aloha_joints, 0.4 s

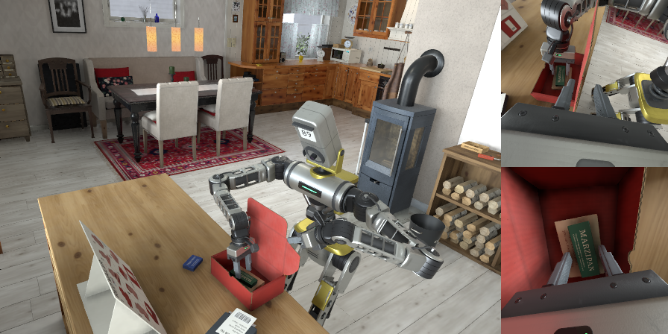R joints 81 21 -87 92 -94 81 -29, 443 -11 887, -2 17 -98, 99 15 0, 51. L joints 71 71 -53 119 -48 69 -46, 356 145 1087, -3 -82 -57, -100 4 0, 36. Torso joints 386. Base. Camera 1201 771 1795, -64 -66 -40, -74 67 6
[1.231, 1.237, -0.932, 2.071, -0.835, 1.210, -0.809, 0.33, 1.408, 0.371, -1.512, 1.598, -1.641, 1.418, -0.502, 0.46, 0.386, 0.000, 0.000, 0.000]

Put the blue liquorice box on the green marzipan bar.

[1.232, 1.237, -0.932, 2.071, -0.835, 1.210, -0.808, 0.33, 1.503, 0.372, -1.477, 1.609, -1.552, 1.486, -0.488, 0.46, 0.386, 0.000, 0.000, 0.000]
